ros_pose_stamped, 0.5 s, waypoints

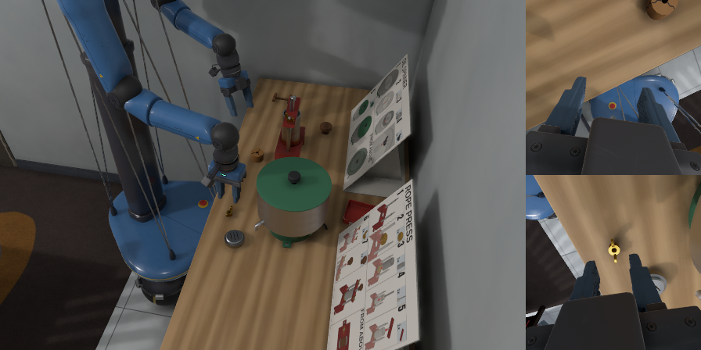R 495 -195 80, 0 -1 -100, 98 17 0, 38. L 319 150 104, 33 -10 -94, -28 -96 0, 64. Base. Camera 1049 -928 1083, -36 60 -71, 86 51 0
right_pose: {position: {x: 0.4949, y: -0.1951, z: 0.0800}, orientation: {x: 0.643, y: 0.766, z: -0.004, w: 0.001}}
right_gripper: {position: 0.0379}
left_pose: {position: {x: 0.3188, y: 0.1497, z: 0.1037}, orientation: {x: 0.975, y: -0.141, z: 0.172, w: 0.026}}
left_gripper: {position: 0.0637}
base: {forward: 0.0000, left: 0.0000, turn_left: 0.000}

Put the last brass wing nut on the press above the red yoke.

right_pose: {position: {x: 0.4960, y: -0.2011, z: 0.0201}, orientation: {x: 0.652, y: 0.758, z: -0.002, w: -0.001}}
left_pose: {position: {x: 0.3189, y: 0.1497, z: 0.1037}, orientation: {x: 0.975, y: -0.141, z: 0.171, w: 0.027}}
base: {forward: -0.0001, left: 0.0000, turn_left: 0.000}
